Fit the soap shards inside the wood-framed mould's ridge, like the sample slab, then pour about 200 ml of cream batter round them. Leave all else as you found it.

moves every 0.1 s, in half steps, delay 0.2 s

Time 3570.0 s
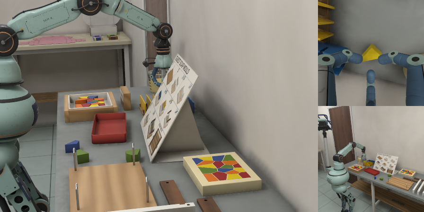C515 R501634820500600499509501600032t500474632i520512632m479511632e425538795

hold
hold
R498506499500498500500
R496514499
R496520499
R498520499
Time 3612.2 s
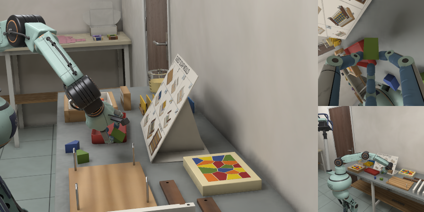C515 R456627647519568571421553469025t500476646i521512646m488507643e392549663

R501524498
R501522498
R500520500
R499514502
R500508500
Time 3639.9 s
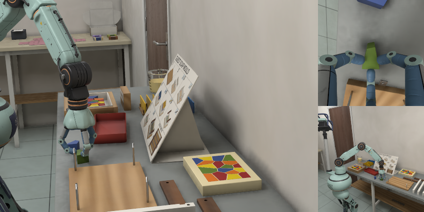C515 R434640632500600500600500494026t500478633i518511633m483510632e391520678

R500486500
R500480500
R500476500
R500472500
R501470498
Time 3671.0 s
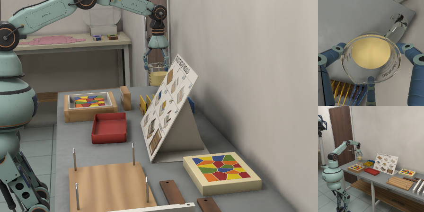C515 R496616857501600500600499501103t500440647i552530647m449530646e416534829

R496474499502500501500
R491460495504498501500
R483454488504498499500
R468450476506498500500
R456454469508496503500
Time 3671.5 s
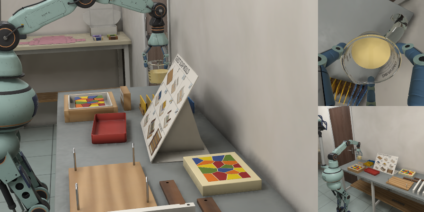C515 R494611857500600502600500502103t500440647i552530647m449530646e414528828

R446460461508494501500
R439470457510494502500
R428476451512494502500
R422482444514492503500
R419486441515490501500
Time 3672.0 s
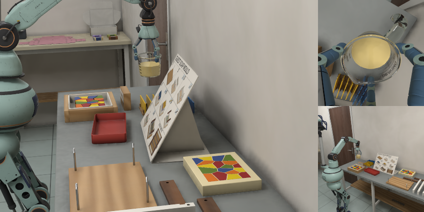C515 R481602847499600510600500507103t500440647i551530647m449530646e402507819

R417492440515490501500
R415494440516492504500
R417494440516492504500
R417494440515492501500i464480493
R418494443513492500500
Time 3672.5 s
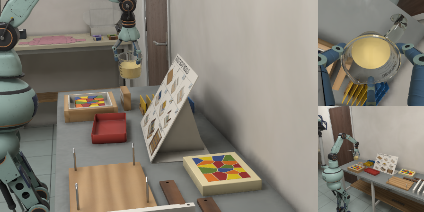C515 R458601832497597523599499515103t500440647i551530647m449530646e387492807

R422498446512492502500
R429506449510494502500
R446516461508496501500
R460522471506496502500
R480520484504498501500
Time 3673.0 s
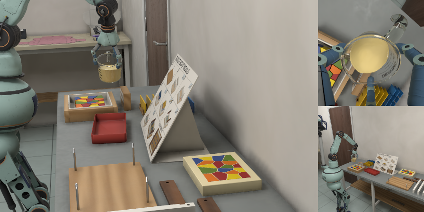C515 R438603817496594534598496521103t500440647i551530647m448529646e376486801

R492516493
R496508499
Ri466480494m536482494
hold
hold
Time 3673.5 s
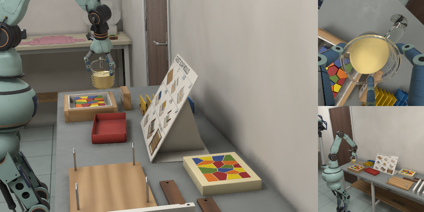C515 R434608815495593536597496522103t500440647i551530647m448529646e378486799

R500494500502500501500
hold
R501496498
hold
hold
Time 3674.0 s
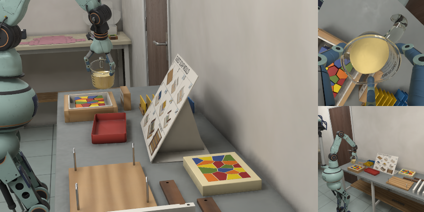C515 R434608815495593536597497522103t500440647i551530647m449530646e378487799

hold
hold
hold
hold
hold
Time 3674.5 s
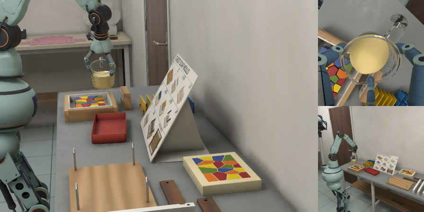C515 R434608815495593536597497522103t500440647i551530647m448530646e378487799

hold
hold
hold
hold
hold
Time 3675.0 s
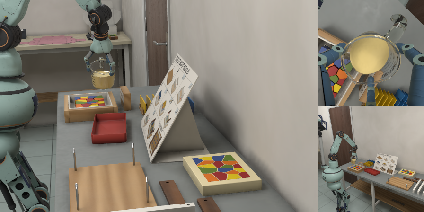C515 R434608815495593536597497522103t500440647i551530647m448530646e378487799

hold
hold
hold
hold
hold
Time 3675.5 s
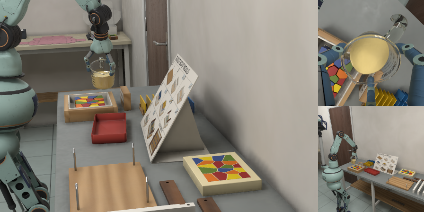C515 R434608815495593536597497522103t500440647i551530647m448530646e378487799

hold
hold
Rm537482494
hold
hold
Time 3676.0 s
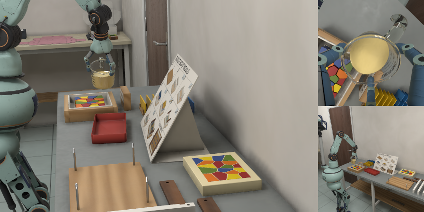C515 R434608815495593536597497522103t500440647i551530647m449530646e378487799

hold
hold
hold
hold
hold
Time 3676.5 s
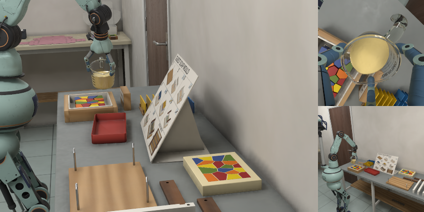C515 R434608815495593536597497522103t500440647i551530647m449530646e378487799

hold
hold
hold
hold
hold
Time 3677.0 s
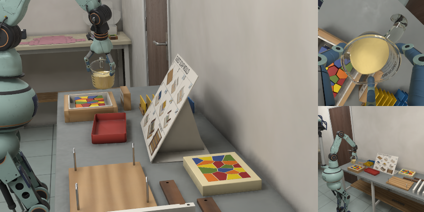C515 R434608815495593536597497522103t500440647i551530647m449530646e378487799

hold
hold
hold
hold
hold
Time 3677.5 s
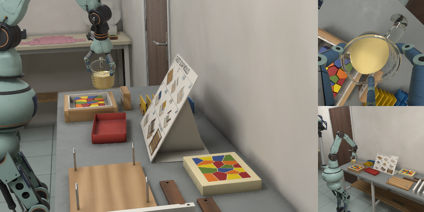C515 R434608815495593536597497522103t500440647i551530647m449530646e378487799

hold
hold
hold
hold
hold
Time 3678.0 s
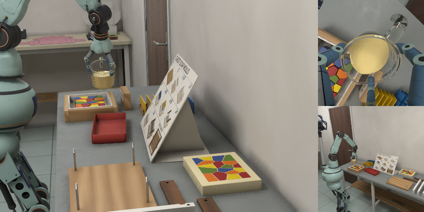C515 R434608815495593536597497522103t500440647i551530647m449530646e378487799

hold
hold
hold
hold
hold
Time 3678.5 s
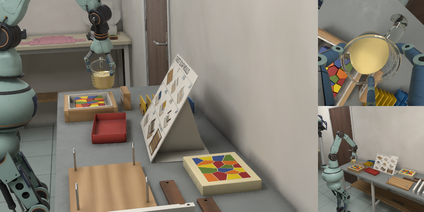C515 R434608815495593536597497522103t500440647i551530647m449530646e378487799

hold
hold
hold
hold
hold
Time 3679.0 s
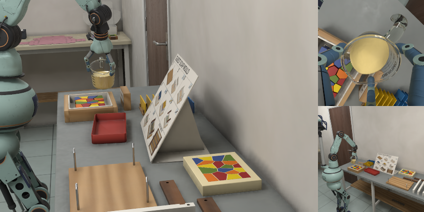C515 R434608815495593536597497522103t500440647i551530647m449530646e378487799

hold
hold
hold
R498498499508498503500
R499500497514498503500
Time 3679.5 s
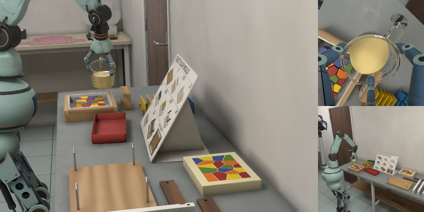C515 R434608815495593536597497522103t500440647i551530647m449530646e378487799

R502498494520500503500
R501496492524500504500
R502500490526500505500
R502504490528500504500
R502506490528502504500
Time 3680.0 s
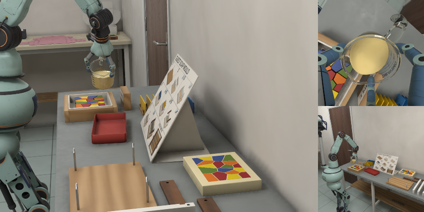C515 R434608814492586550597496523103t500440647i551530647m449530646e384490794

R500506487528502504500
R500504487522500504500
R500500487514500503500
R500494487
R502492484504500499500
